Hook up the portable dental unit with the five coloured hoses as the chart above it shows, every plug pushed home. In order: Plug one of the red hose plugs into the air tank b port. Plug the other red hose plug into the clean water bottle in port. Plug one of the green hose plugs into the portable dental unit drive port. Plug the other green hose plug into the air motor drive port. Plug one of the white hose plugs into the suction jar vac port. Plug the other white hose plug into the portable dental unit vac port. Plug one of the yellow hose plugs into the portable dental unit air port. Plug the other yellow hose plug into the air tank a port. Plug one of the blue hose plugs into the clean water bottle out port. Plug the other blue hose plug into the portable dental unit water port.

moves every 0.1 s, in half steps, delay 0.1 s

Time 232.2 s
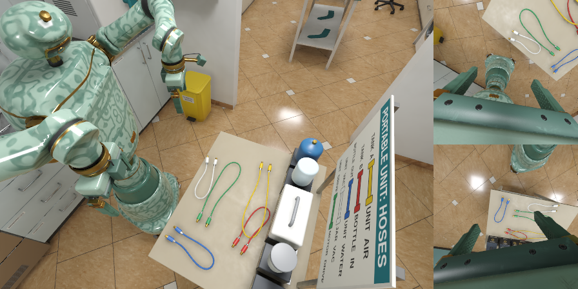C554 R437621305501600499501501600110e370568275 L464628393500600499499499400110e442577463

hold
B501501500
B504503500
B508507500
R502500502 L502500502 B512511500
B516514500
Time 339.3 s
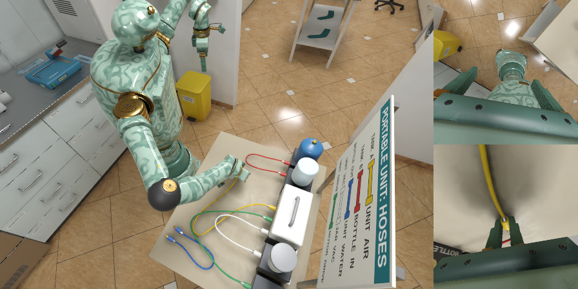C554 R520720368524591533420500560015e459635308 L481642471500600500499500400110e469583543

R508420504500510500500
R528428517500528502500
R551450533500548502500e547474525
R565476540500560502500e569480540
R569494542498562500500
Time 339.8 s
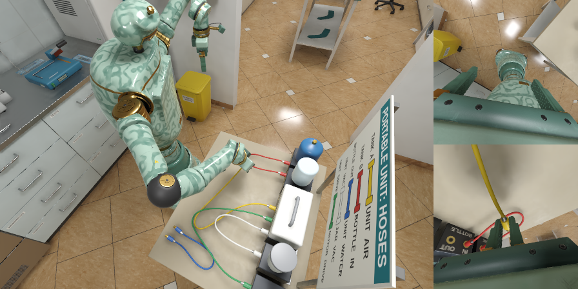C554 R528706372531591526438500578015e461630309 L481642471500600500499500400110e469583543

R567504544500564500500
R567502544500564498500
R567504542500564500500
R569504542498564500500
R569504544498564500500
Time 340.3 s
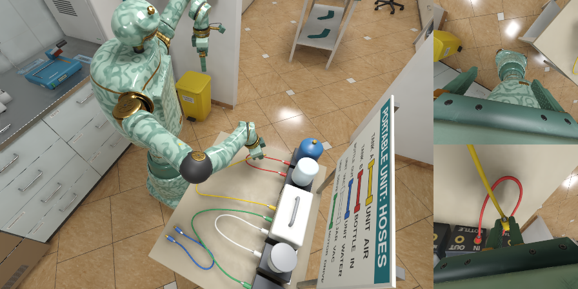C554 R548707385540592502496500600015e485629330 L481642471500600500499500400110e469583543

R569504544500562500500
R569510536500558500500
R569516526500552500500
R562524508500532498500e528522575
R554526491500514498500
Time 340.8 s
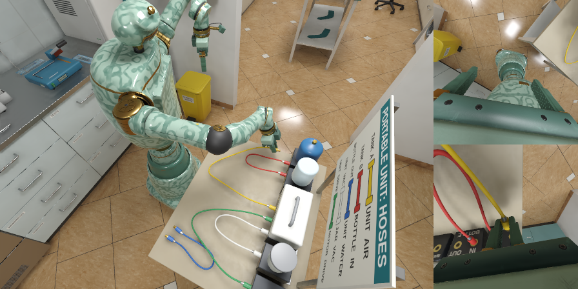C554 R566710393536592484541500591015e497632354 L481642471500600500499500400110e469583543

R538518483
R524508485
R512502492
hold
hold
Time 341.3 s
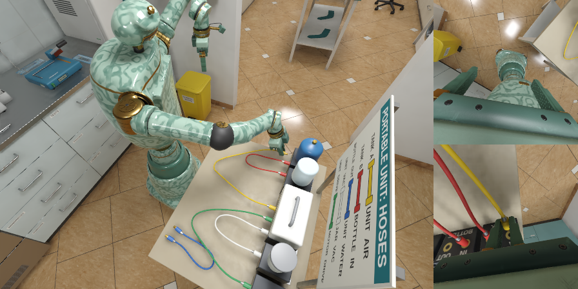C554 R572713390537592483542500591015e498636358 L481642471500600500499500400110e469583543

hold
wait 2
R504498498
R510498496
R512498496
R512496498
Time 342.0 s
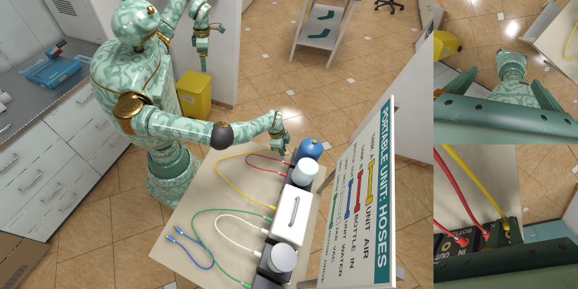C554 R573713389536592483542500591015e498636359 L481642471500600500499500400110e469583543

R512496496500500498500
R512498494
R512500494
R510498496
R510498496
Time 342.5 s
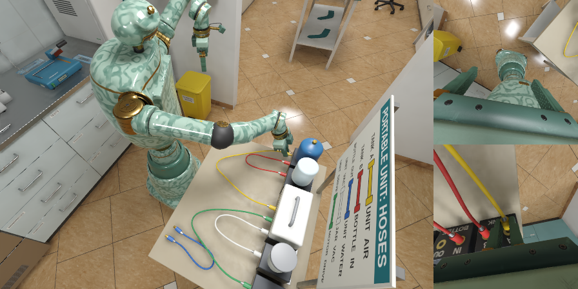C554 R576713388537591483542500591015e499637360 L481642471500600500499500400110e469583543

R508498496
hold
hold
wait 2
R508500496
R512500494
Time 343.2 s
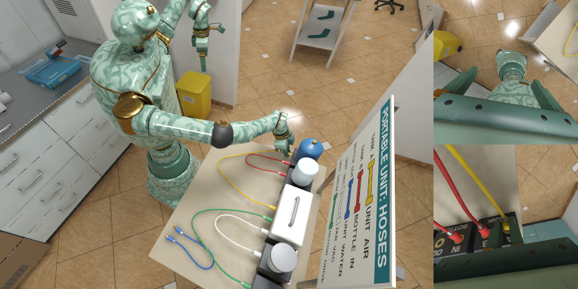C554 R577712388537592483542500591015e499638361 L481642471500600500499500400110e469583543

R516500492
R518500492
R522500489
R524500489
R518500492
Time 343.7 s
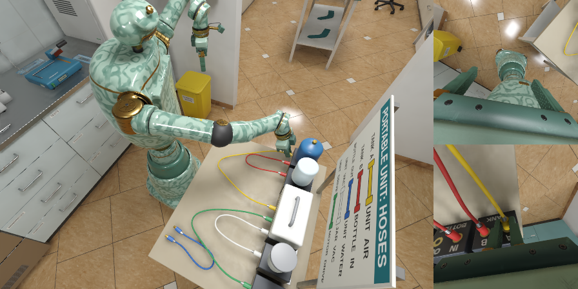C554 R579712387535592483542500591015e499639363 L480642471500600500499500400110e469583543

hold
R508500496
R498500500
hold
R498500502
